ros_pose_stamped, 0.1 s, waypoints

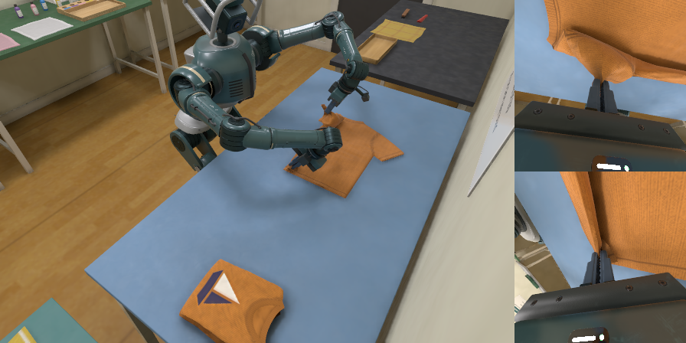R 442 -145 825, -58 0 -82, 82 -1 -58, 3. L 429 152 890, -38 1 -92, -1 -100 0, 4. Base. Camera 823 -934 1643, -40 59 -70, 83 56 0
right_pose: {position: {x: 0.4423, y: -0.1452, z: 0.8253}, orientation: {x: -0.678, y: -0.670, z: 0.214, w: 0.215}}
right_gripper: {position: 0.0033}
left_pose: {position: {x: 0.4288, y: 0.1523, z: 0.8896}, orientation: {x: -0.981, y: 0.003, z: 0.194, w: 0.002}}
left_gripper: {position: 0.0036}
base: {forward: 0.0000, left: 0.0000, turn_left: 0.000}

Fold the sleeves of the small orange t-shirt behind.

right_pose: {position: {x: 0.4423, y: -0.1453, z: 0.8251}, orientation: {x: -0.678, y: -0.670, z: 0.214, w: 0.215}}
right_gripper: {position: 0.0001}
left_pose: {position: {x: 0.4082, y: 0.1523, z: 0.8968}, orientation: {x: -0.977, y: 0.003, z: 0.213, w: 0.003}}
left_gripper: {position: 0.0000}
base: {forward: 0.0005, left: -0.0005, turn_left: 0.000}
